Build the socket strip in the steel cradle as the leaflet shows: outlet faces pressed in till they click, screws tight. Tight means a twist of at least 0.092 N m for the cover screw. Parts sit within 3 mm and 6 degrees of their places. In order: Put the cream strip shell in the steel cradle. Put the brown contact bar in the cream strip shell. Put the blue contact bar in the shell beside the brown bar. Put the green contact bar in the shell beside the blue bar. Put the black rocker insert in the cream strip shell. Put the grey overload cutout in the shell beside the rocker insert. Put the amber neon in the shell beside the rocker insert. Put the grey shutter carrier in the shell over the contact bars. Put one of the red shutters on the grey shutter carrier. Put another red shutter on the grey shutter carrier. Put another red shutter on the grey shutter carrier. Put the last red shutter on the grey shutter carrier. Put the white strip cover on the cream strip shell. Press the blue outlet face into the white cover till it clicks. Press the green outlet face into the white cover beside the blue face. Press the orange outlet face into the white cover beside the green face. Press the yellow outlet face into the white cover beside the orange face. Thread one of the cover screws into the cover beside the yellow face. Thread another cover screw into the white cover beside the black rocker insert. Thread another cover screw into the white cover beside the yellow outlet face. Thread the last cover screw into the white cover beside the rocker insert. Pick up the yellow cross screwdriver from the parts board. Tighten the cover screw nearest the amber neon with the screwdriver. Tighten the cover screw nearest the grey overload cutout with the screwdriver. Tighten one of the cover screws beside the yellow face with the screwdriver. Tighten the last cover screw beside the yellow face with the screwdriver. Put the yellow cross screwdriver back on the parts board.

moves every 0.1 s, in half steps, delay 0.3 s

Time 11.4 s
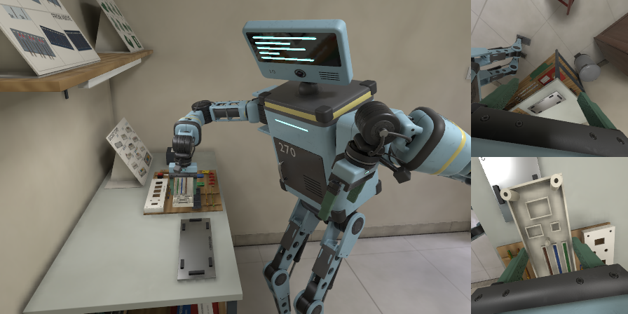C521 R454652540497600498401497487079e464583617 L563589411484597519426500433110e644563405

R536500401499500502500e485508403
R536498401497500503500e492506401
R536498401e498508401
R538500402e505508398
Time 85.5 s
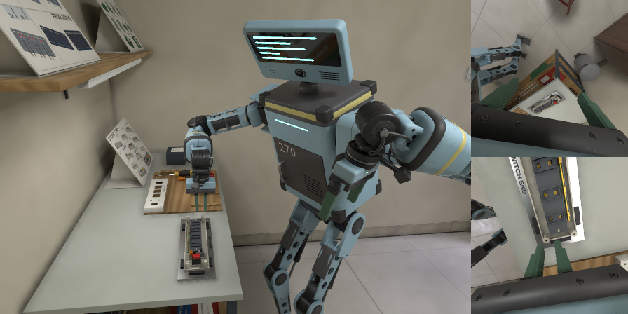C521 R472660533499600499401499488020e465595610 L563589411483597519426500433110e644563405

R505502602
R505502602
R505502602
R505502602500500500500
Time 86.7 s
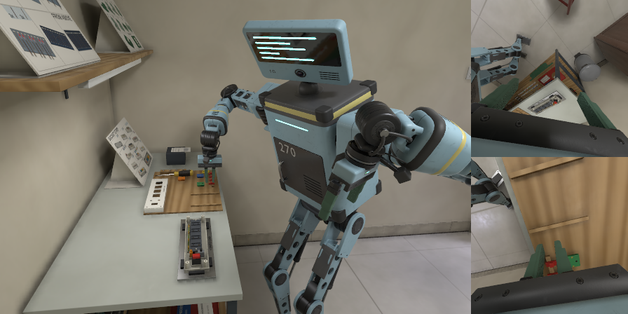C521 R475661601499600499401499488020e504566662 L563589411483597519426500433110e644563405

R501500531
R500500513
hold
hold
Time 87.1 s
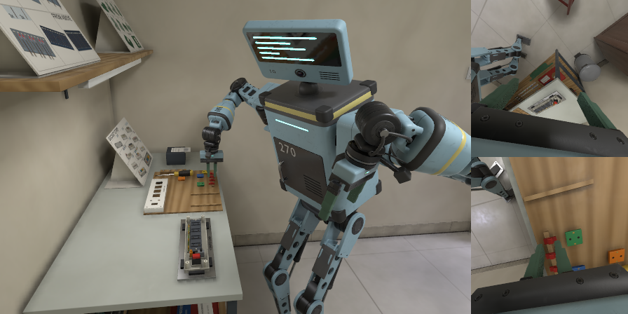C521 R476662614499600499401499488020e513560665 L563589411483597519426500433110e644563405

hold
R498512499
R498526499500498500500
R498536499
R500540500
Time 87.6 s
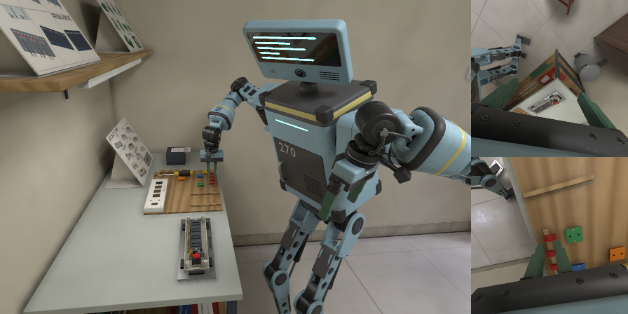C521 R476662614499600499401499488020e512561665 L563589411483597519426500433110e644563405

R500532500
R500522500
R501512498
hold
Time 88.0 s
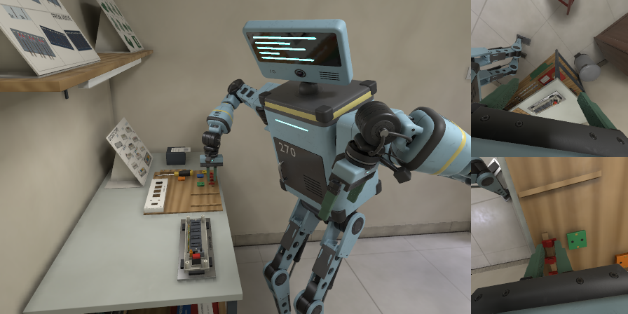C521 R475670614499600499401499487020e508564663 L563589411483597519426500433110e644563405

R500504500500500500480
hold
hold
hold
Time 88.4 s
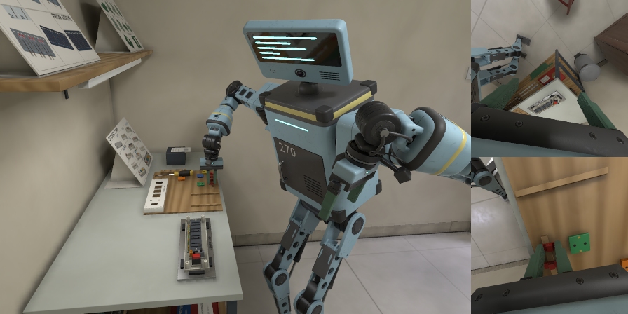C521 R476672614499600499401499487020e507564663 L563589411483597519426500433110e644563405

hold
hold
R500484500
R500462497
R500440484
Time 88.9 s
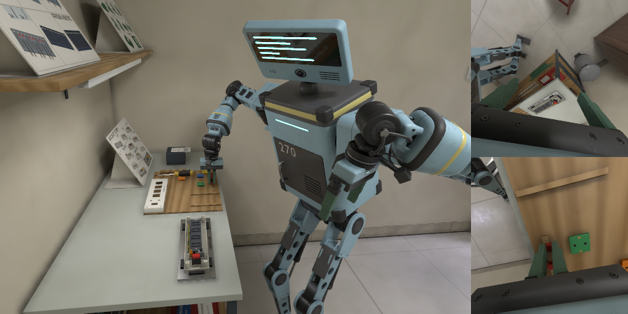C521 R476672614499600499401499487011e507564663 L563589411483597519426500433110e644563405

R499434466
R497458433498500499500
R496488407497500500500
R496502394496500502500
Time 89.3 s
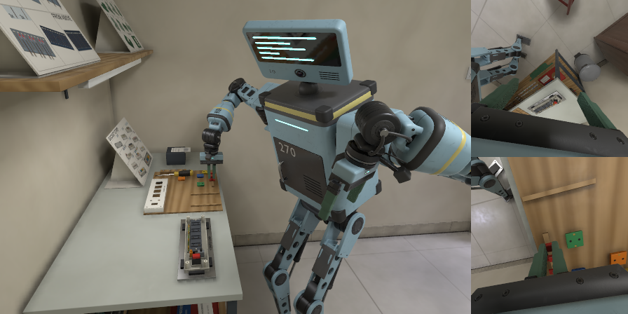C521 R475660610499600499401499487011e511561664 L563589411483597519426500433110e644563405

R495502391
R497500392496500502500
R496500394
R496500394496500502500e427552431
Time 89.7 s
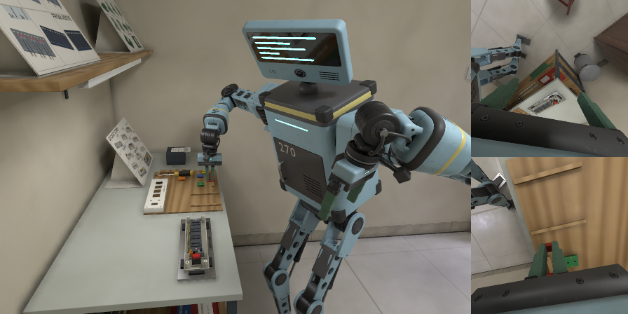C521 R475659588499600497401498488011e496572657 L563589411484597519426500433110e644563405

R496502394e427546421
R496502394496500502500
R497500392
R497498392496500502500
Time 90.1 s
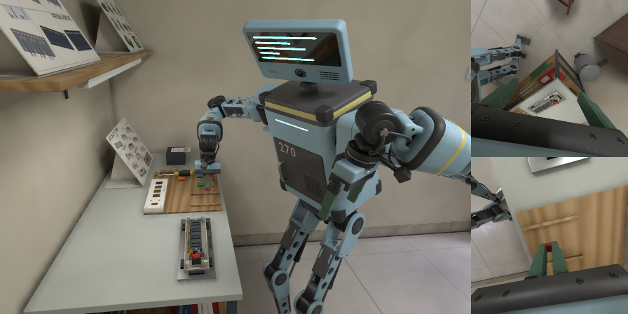C521 R474659564497600494401497488011e480583642 L563589411483597519426500433110e644563405

R497500395
R497502395496500502500
R496502394e471522399
R496500394496500502500
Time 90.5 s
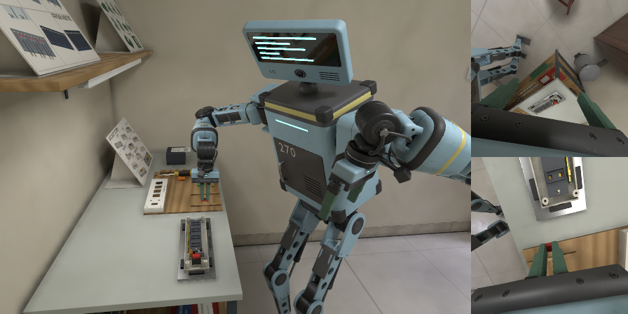C521 R473658541497600492401496488011e468592621 L563589411483597519426500433110e644563405

R496500394
R497502395496500502500
R497500395496500502500
R497500395496500502500
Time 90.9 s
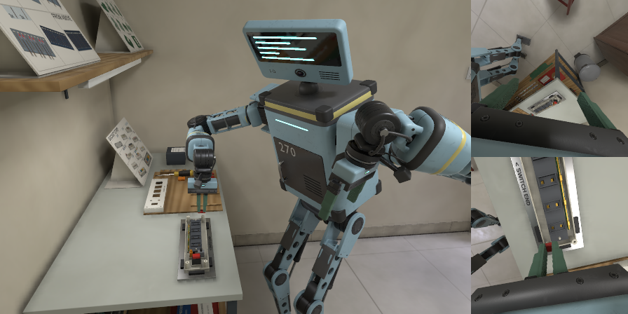C521 R472659517496599490401495488011e463597599 L563589411484597519426500433110e644563405

R497500395496500502500
R498504403496500502500
R497510421
R496522453497500500500
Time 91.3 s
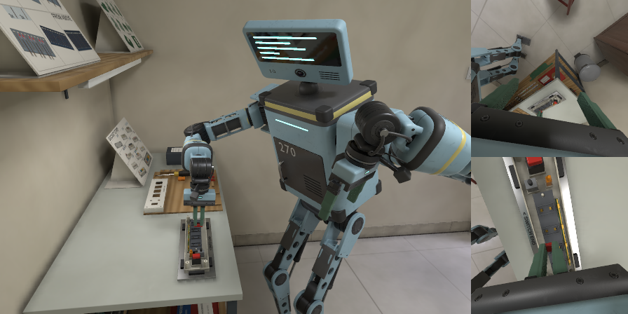C521 R472659493495599488401493488011e464600577 L563589411484597519426500433110e644563405

R498530483
R500522497
hold
hold
